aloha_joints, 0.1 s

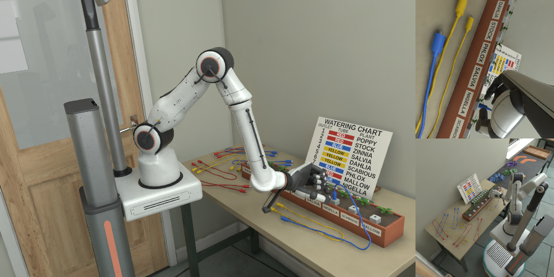R joints 45 41 125 -29 -73 -44, 598 -325 903, 71 -59 -40, 64 77 0, 12, tips 24 43 154, 24 91 157, 9 62 102, -14 58 93, -31 56 82. Torso joints 589. Base. Camera -225 -1194 1558, 36 87 -33, 91 -41 -10
[0.794, 0.716, 2.188, -0.511, -1.275, -0.772, 0.09, 0.024, 0.043, 0.154, 0.024, 0.091, 0.157, 0.009, 0.062, 0.102, -0.014, 0.058, 0.093, -0.031, 0.056, 0.082, 0.589, 0.000, 0.000, 0.000]

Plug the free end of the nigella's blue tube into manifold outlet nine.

[0.799, 0.681, 2.246, -0.499, -1.296, -0.785, 0.11, 0.024, 0.041, 0.155, 0.024, 0.093, 0.156, 0.009, 0.062, 0.105, -0.014, 0.057, 0.093, -0.030, 0.056, 0.085, 0.589, 0.000, 0.000, 0.000]
